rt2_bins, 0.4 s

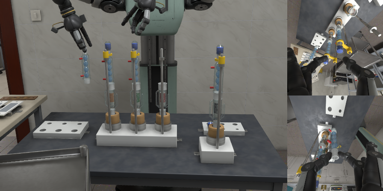R 461 -288 398, -7 33 -94, -98 -22 -1, 11, tips 0 -16 144, 23 86 142, 0 13 146, -23 79 145. L 502 -53 476, 21 -35 -91, 86 51 -1, 39, tips 0 29 145, 23 -103 129, 0 -28 146, -23 -102 129. Base. Camera 1784 99 611, -95 -10 -31, -9 100 -3

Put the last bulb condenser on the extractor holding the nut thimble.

0 98 184 168 129 128 72 254 128 128 128 128 128 128 128 128 128 128 128 128 115 195 97 134 130 137 175 128 128 128 128 128 128 128 128 128 128 128 128 128 128 128
